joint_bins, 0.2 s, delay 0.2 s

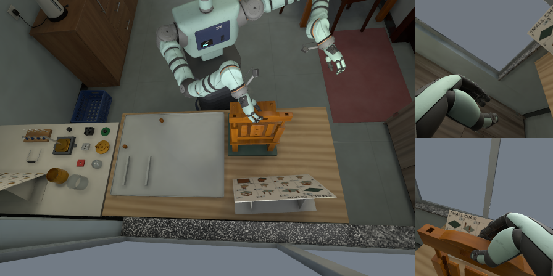R joints 82 13 -17 75 61 -112 113, 635 16 1238, 23 57 -79, 92 -39 -2, 18, tips 12 24 105, 18 54 105, 4 55 105. L joints 51 101 -41 117 64 -65 80, 521 440 1163, 38 24 -90, -90 -16 -42, 23, tips 13 -22 105, 17 -57 105, 4 -57 105. Torso joints 293. Base. Camera 979 -224 2007, -39 1 -92, 32 94 -12

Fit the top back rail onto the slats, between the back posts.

126 128 127 129 127 130 128 8 128 128 128 128 128 128 128 128 128 128 128 128 128 128 128 128 72 128 128 128 128 128 128 128 128 128 128 128 128 128
